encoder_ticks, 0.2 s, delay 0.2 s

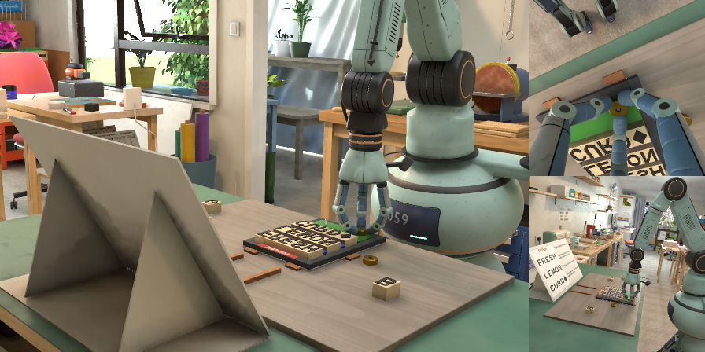R joints -8 20 138 -4 15 -24, 302 44 41, 0 0 -100, 81 58 0, 18, tips 0 -15 145, 18 0 145, -12 12 145. Torso joints 290. Base. Camera 1264 735 412, -69 -68 -23, -70 71 2
1958,2270,3623,2006,2224,1775,18,0,-15,145,18,0,145,-12,12,145,290,0,0,2048

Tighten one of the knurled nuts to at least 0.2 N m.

1957,2273,3622,2010,2223,2162,2,0,3,134,-15,2,128,8,-8,129,290,0,0,2048
